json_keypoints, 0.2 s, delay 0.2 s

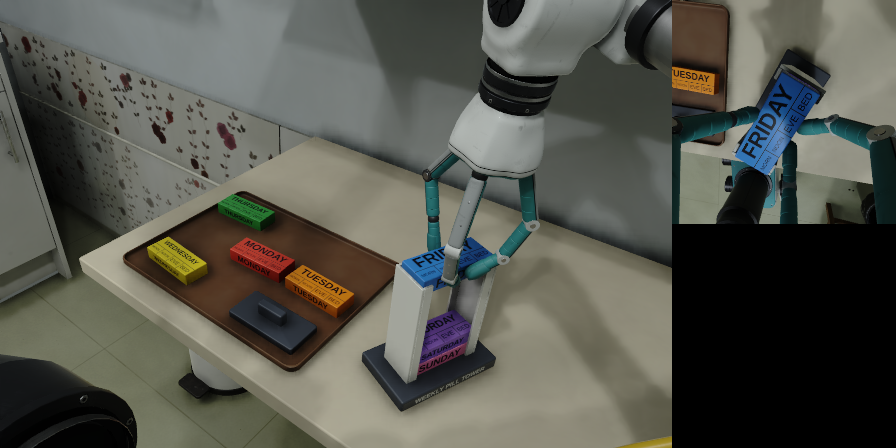R 516 -217 972, 6 10 -99, -50 -86 -12, 34, tips 0 -34 199, 12 14 197, -12 14 197. Camera 50 -319 1337, 72 39 -57, 50 -87 4
{"arm": {"points": [509.0, -229.5, 1090.6, 529.7, -194.0, 974.7, 502.8, -240.3, 968.3], "thumb": [0.0, -33.6, 199.0], "index": [11.7, 14.0, 196.5], "middle": [-11.7, 14.0, 196.5]}}

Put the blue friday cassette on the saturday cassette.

{"arm": {"points": [509.1, -229.2, 1024.3, 526.1, -199.9, 907.5, 506.5, -233.6, 902.8], "thumb": [0.0, -13.5, 194.8], "index": [1.9, 0.5, 192.1], "middle": [-2.2, 0.8, 192.2]}}
